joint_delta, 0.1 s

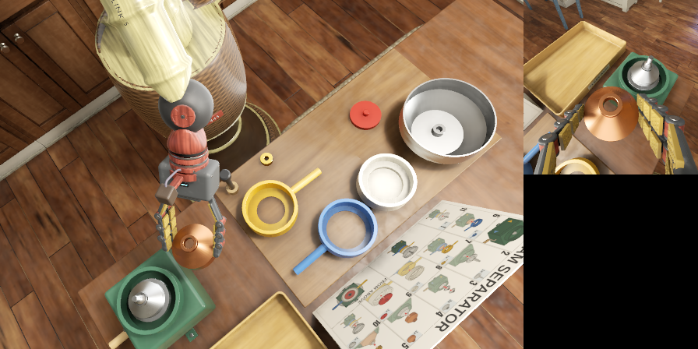R joints 8 -9 43 108 -77 24 -74, 549 -203 237, 44 -45 -78, -72 -69 0, 83. Torso joints 190. Camera 764 -96 939, -34 10 -94, 54 83 -11

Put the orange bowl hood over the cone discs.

R563555447471549516453488
